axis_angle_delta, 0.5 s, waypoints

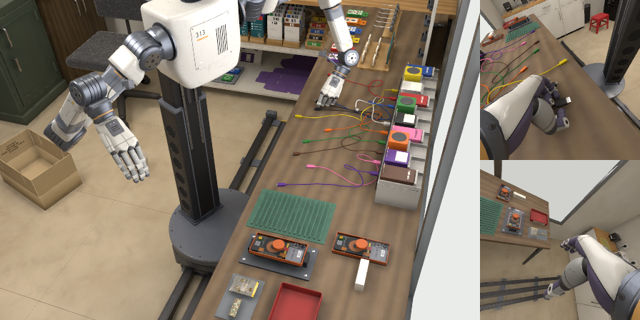R 360 -479 372, 0 0 -100, 100 0 0, 96, tips 15 -12 123, 21 106 124, 4 106 125, -13 107 122, -28 104 102. L 203 470 -4, -32 -14 -94, -41 91 1, 13, tips 17 -27 106, 18 -67 108, 6 -43 74, -10 -40 66, -21 -39 59. Base. Camera 1319 -883 1237, -58 47 -66, 67 74 -6

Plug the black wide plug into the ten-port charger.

right position: 0.0 0.0 0.0
left position: 0.1 0.0 -0.2; rotation: 0.42 -0.33 -0.84 0.1; gripper: 0.5; thumb: 0.0 -0.5 0.0; index: 0.0 0.5 0.0; middle: 0.0 0.0 0.0; ring: 0.0 0.0 0.0; little: 0.0 0.0 -0.1
